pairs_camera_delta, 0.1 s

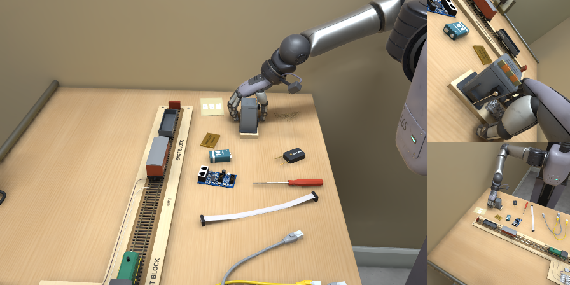R 88 -65 1045, 0 81 59, -100 -3 4, 53, tips 13 5 105, 17 70 105, 4 72 105, -10 72 102. Camera 581, 0 -81 -59

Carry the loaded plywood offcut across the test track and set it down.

position x=+0 y=+1 z=+1 grip=-8 thumb thumb_x=-1 thumb_y=+4 thumb_z=+0 index index_x=+0 index_y=-5 index_z=+0 middle middle_x=+0 middle_y=-5 middle_z=+0 ring ring_x=+0 ring_y=-5 ring_z=+0
